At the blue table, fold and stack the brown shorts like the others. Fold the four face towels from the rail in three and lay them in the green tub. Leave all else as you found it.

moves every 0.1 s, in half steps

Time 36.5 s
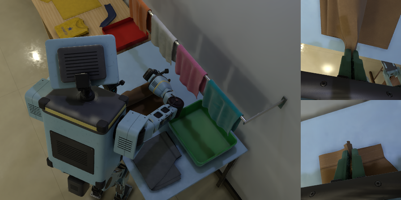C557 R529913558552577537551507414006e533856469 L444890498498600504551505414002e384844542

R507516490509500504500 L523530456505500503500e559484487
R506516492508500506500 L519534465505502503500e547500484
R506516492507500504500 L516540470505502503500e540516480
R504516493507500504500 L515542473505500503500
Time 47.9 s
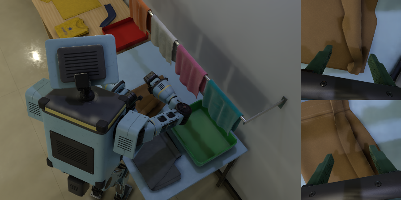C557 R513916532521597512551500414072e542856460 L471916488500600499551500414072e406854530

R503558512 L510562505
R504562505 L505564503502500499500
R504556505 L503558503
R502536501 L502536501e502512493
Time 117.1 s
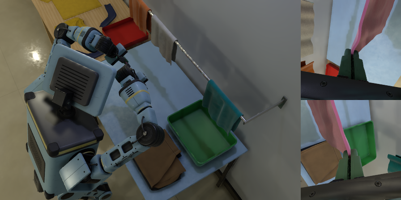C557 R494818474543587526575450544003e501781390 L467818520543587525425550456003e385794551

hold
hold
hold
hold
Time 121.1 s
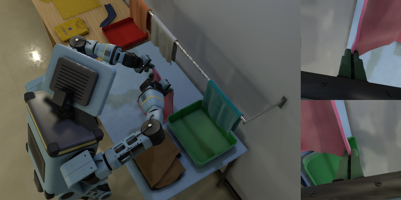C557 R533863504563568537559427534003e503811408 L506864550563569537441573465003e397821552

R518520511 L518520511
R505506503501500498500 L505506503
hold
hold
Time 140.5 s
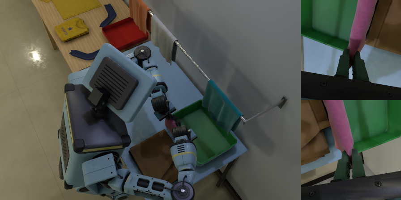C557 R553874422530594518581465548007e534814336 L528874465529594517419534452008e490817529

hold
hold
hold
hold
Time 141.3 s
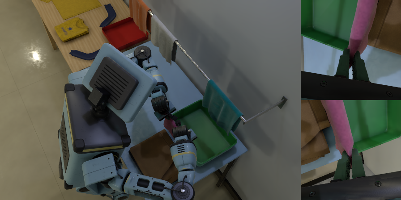C557 R553874422530594518581466548007e534814336 L528874465529594517419534452008e490817529

hold
hold
hold
hold
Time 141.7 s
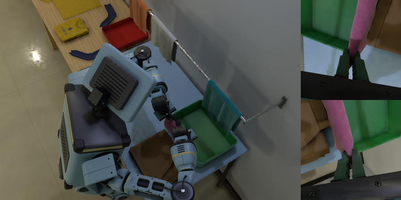C557 R553874422530594518581466548007e534814336 L528874465529594517419534452008e490817529

hold
hold
hold
R505500503 L505500503
R525502514506500492500 L525502514506500492500
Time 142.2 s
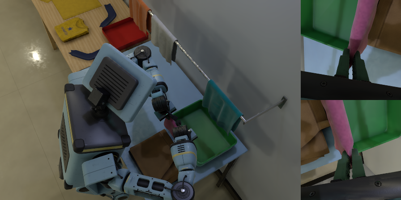C557 R554874423530593518580465548007e534814336 L529874465530594518420535452008e490817529

R547506526510500483500 L547506526510500483500
R559508531511502480500 L559508531511502480500
R559506533511502480500 L560506535511502480500
R558506533513500480500 L559506533513500480500
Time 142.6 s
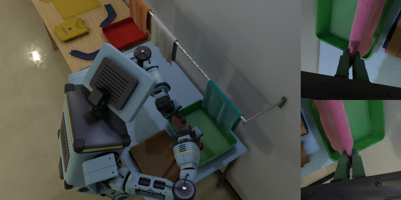C557 R567875430543587525575450544007e535817339 L542875472543587525426550456008e490818529

R559508533513500480500e505514517 L559508531513502480500e501500498
R559518533510500483500 L557518531510502483500e501504498
R559528533508500485500 L558528535508500485500
R558536535508500485500 L558538535509500487500
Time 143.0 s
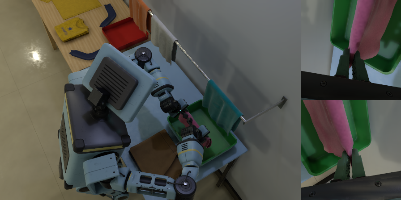C557 R580880437553579531568438540007e536822345 L555880480553578532432562461008e490820529

R558534533508500485500 L558536533508500485500
R558536533508500485500 L558534533506500486500
R558536533509500487500 L558534533507500488500
R558532533507500490500 L555534532505502490500e505518490
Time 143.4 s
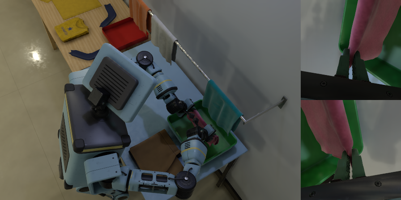C557 R592888445560572535562430536007e537830352 L568888487560571536439570464008e491826527

R557528531504500493500 L555532530502502493500
R555528532503500495500 L555528532503500495500
R555528532503500495500e499518554 L553528532503500495500
R555528532503500495500e496518559 L553528531501500496500
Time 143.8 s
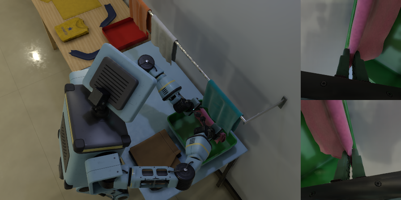C557 R603894451562569537560428535007e537835364 L578894494563568537441573466008e493830525

R553528531503500495500 L552528529501500496500
R540530524 L542532523
R525532514 L525532514
R502526501500500500500 L500526500499500502500
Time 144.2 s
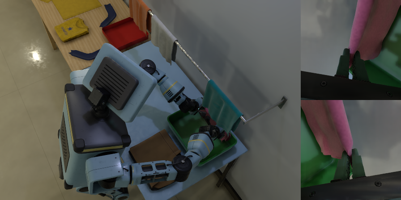C557 R612901457563568538559426534007e535840375 L587901499564567538442574466008e494835520

R483518490499500502500 L480520487497500505500
R474516483497500505500 L472516483497500505500
R472518481495500506500 L472516483495500506500e497498505
R470520482494500508500 L470520482494500508500
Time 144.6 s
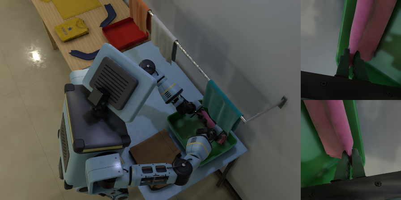C557 R606905453561571536561430536007e536841371 L582905495561571535439570464008e494836521

R467522480495500510500 L465522481495500510500
R463526480495500512500 L461526480493500512500
R465524479493500512500 L465524479493500512500
R470522484493500512500 L470524482493500512500
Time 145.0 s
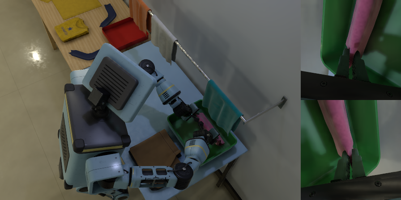C557 R599910448554578532567437540007e536841366 L574910491554578532433563461008e493838522

R475524486493500512500 L475526484493500512500
R478526488493500512500e501496502 L478526488493500512500
R478526488493500512500 L478524488493500512500
R478524488493500512500 L478524488493500512500
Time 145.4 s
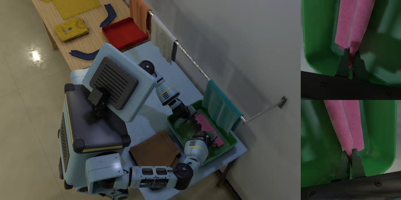C557 R594916446547584528572445542007e536841366 L569916488547584527427554458008e492840522

R475528484491500513500 L475526486493498512500
R477528486491500513500 L475528486493500512500
R475530486491500513500 L475530486493500512500e501508498
R475530486493500512500 L476532488493500512500e501508496
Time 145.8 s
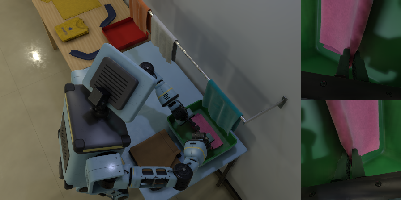C557 R588922443539589523577455545007e536843366 L563922485539589523423545455008e492842522

R477530486493500512500 L478528488493500512500
R487516491 L487516491
R493508498
hold
hold
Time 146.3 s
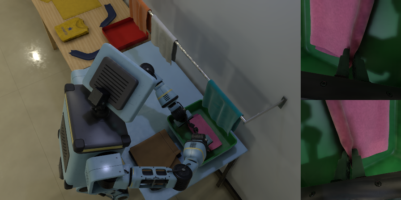C557 R586926441535591521579459546007e535844366 L561926483535591521421541454008e492844521

hold
hold
L500498500
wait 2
L501500502
hold
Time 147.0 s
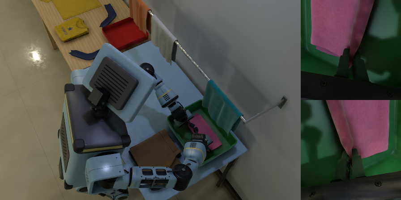C557 R586925441535591521579459546007e535844366 L561925483535591521421541454008e492844521

L500500500
hold
R497500497497500505500 L495500497497500505500
R487498491490500515500 L488498493490500515500
R485494490487500520520 L485494492487500520518
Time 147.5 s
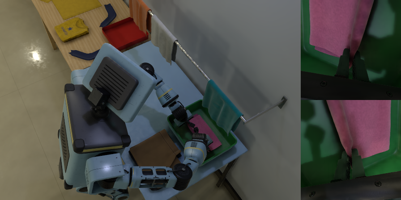C557 R585925440531594518581465548007e535844367 L560925483530594518419535453008e491844522

R491492496492500515500 L493492496492500515500
R498496501496500507500 L500494500
hold
R497496497499500504500 L495496497499500502500
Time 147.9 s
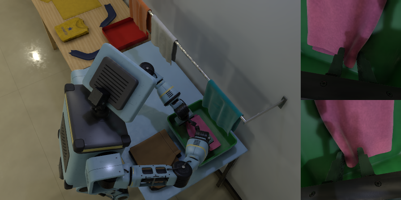C557 R584924440524596514583472549027e535843369 L559924482524596514417528452026e492843522

R485488492496500509500 L485488492495500510500
R477480486491500513500 L478482488492500515500
R473478485490500515500 L473480485490500515503
R475474486493500512506 L475474484493500512506
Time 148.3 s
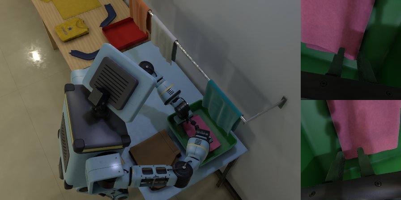C557 R579921437515598509585482550027e536841368 L554921480515598509415517450027e491842523

R482464489e507472481 L482464489
R487456491501500498509e507466475 L487456491501500498504
R490454493503500495500 L488454495503498495500
R488454495503500495504 L490454493503498495504
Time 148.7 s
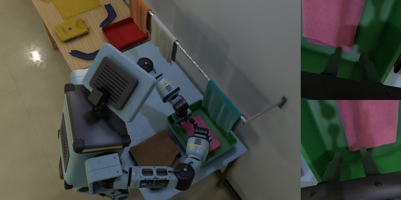C557 R576913435515599509585483550037e537835363 L551913478514599509415517450036e491837526

R490454495503500495500 L490454493503500495500e501470510
R492450494504500493507 L490450495504500493508e499464511
R490442495507500488500 L493442496507500488500
R493434496511500482508 L494436495510500483507
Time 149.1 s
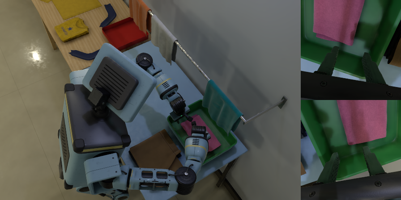C557 R574902434520597512584477549048e538828356 L549902476520597512416523450048e490830528

R493434496511500482500 L493434496511500482500
R495444497510500485500 L494444495510500485500
R498470499e500480485 L498470499506500492500
R500494500
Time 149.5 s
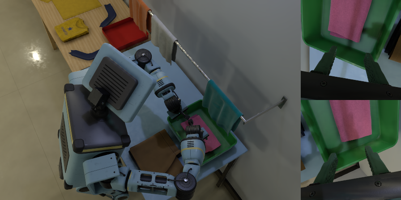C557 R572889433532593519580463547056e537823349 L548889475532593519420537453055e490824530

hold
L502498499
hold
hold
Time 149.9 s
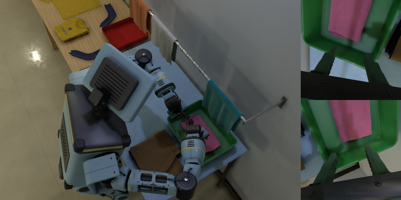C557 R572889433532593519580463547056e537822349 L548889476532593519420537453055e490824529

L499502498
hold
hold
hold
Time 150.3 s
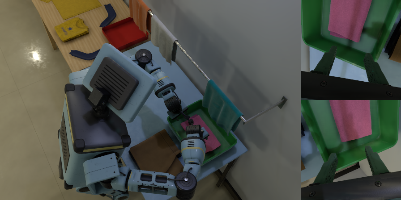C557 R572889433532593519580463547056e537822349 L548889475532593519420537453055e490824529

R507494496507500488500 L505494496504504486500e500490500
R514488490514500475500 L512488492509508472500
R514484485516500470500 L513484488509508468500
R513486488517500472500 L513484488509508468500
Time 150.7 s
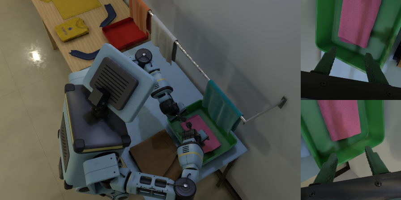C557 R575886431547584528572445543056e536823343 L550886473550584523427555460055e490823529

R514484490517500472500 L513484488509508468500
R516484489517500472500 L514484490509508468500
R515482487517500472500 L513484488508508469500
R513484486516500470500 L513484488508508469500e505500490
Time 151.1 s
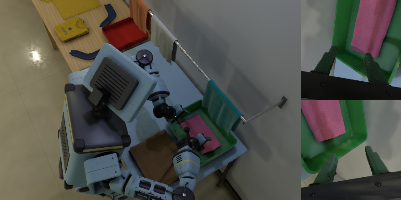C557 R578883428563567538558426534056e534827334 L553883471570567524440574468055e491823528

R513482488516500470500 L513484488509506468500e508500485
R513482488515500473500 L513482488509506468500e508504485
R513482486517500472500 L511484488509508468500
R511484488517500472497 L509484489509508468500
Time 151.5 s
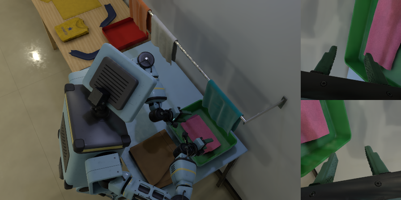C557 R581879425576547545541412524056e530833327 L556879468585546524459588477055e493824525

R511484488516500470500 L509482489512506469500
R512484490516500470500 L512482490514506471500
R512484490515500473500e486528487 L512486490515506473500e512504478
R512484490515500473500e486526489 L512486490515506473497e512502476
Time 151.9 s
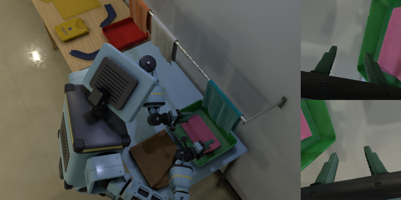C557 R584875423583525549521403513053e527840323 L558875466594524524478597488054e495826521

R512484490517500472500e485532490 L512484490516506470497e512504476
R509486489517500472500e486534494 L510484491517506472500
R509484489516500470500 L510484491515506473500
R510482491516500470500 L510484491515506473500e506520484
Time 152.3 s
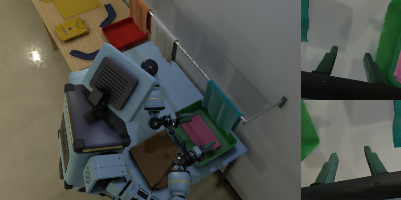C557 R586871421586500551500400500053e524847321 L560871464598500521500600501052e497827516

R510484491515500473500 L509486489515506473500e502534491
R508484491515500473500 L507486490514506471500e498538494
R506484492516500470500 L508484491516504470500e496536495
R505484494518500470500 L507482494516502470500e496534493
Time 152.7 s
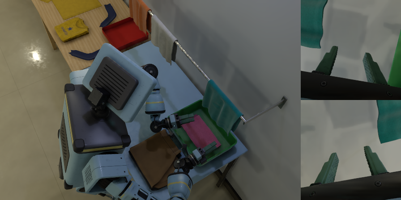C557 R588868419583475549479403487053e522853322 L562868462596477516521597513052e497835514

R505484496516500470500 L505484496516500470500e496534495
R506484498516500470500 L505484496516500470500e494534495
R505486496516500470500 L505484496516500470500e494534495
R503482497518500470500 L505484496518500470500e494530495
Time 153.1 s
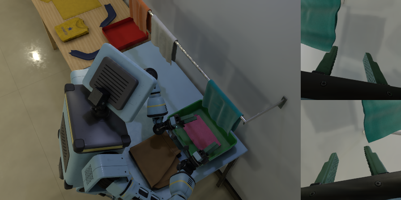C557 R589864418575451545458413475053e522858328 L563864461588454512542587525052e496842513

R503486495519500472500 L503488497519500472500e494530493
R503486495515500473500 L503486497515500473500e494526493
R501492498510502483500 L501490498510502483500e494516495
Le498506499
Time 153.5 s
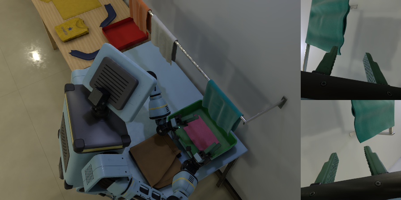C557 R589862418566436539444424467053e523862335 L564862461579440507556576533052e495848512

hold
hold
hold
R502498499
L502500501
